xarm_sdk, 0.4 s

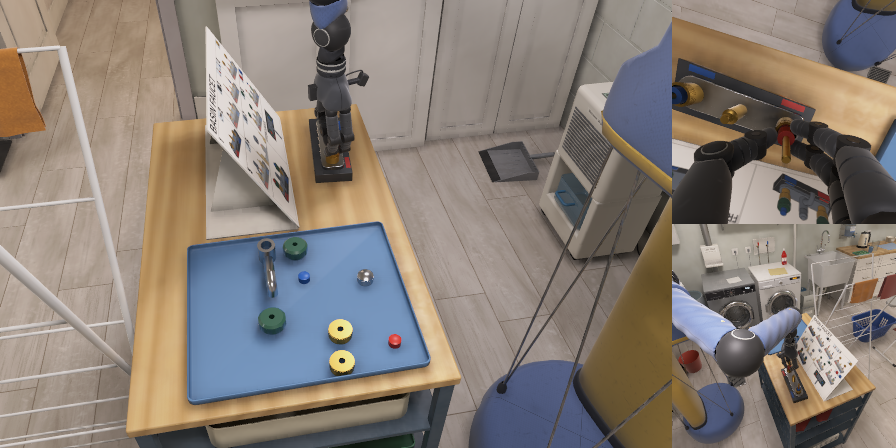R 531 -532 81, 0 0 -100, -5 100 0, 14, tips 0 -20 177, 15 17 177, -15 17 177. Camera 881 475 837, -24 -68 -69, -94 34 0
arm.set_servo_cartesian([531.2, -531.9, 81.3, -179.9, -0.1, -176.9])
arm.set_gripper_position(80)
arm.move_thumb(0.0, -19.8, 176.6)
arm.move_index(15.2, 17.2, 177.3)
arm.move_middle(-15.2, 16.8, 177.3)

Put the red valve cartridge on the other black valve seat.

arm.set_servo_cartesian([531.6, -532.2, 80.8, -179.9, 0.0, -176.9])
arm.set_gripper_position(147)
arm.move_thumb(0.0, -25.8, 176.6)
arm.move_index(15.2, 23.4, 178.1)
arm.move_middle(-15.2, 23.6, 177.6)
